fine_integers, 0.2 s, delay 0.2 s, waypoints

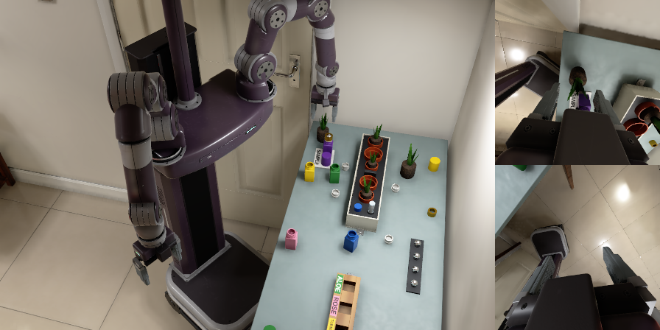R 299 -404 1054, 0 0 -100, 0 -100 0, 94. L 117 472 917, 0 0 -100, 87 49 0, 66. Base. Camera 1060 -754 2210, -53 47 -71, 70 72 -5
29859,-40435,105352,-31403,-3,19,9400,11692,47185,91664,15821,27134,18,6618,0,0,0

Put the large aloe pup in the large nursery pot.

29866,-40398,105367,-31416,-10,7,9400,11760,47233,87189,15664,27191,-15,6317,-37,-1,0
